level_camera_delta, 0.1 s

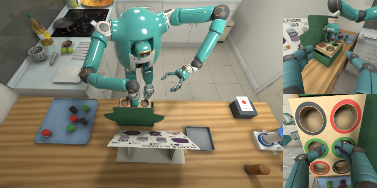R -54 769 382, -1 100 0, -4 0 -100, 16, tips 0 -17 145, 12 17 146, -12 17 146. L 161 663 496, -83 21 -51, -52 -1 85, 84, tips 0 51 145, 12 -50 146, -12 -50 147. Base. Camera 882, -1 85 53, 100 1 0

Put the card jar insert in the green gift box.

R505505491499500501485t500511495i500491497m500491497 L500500500500500500501t500500500i500500500m500500501
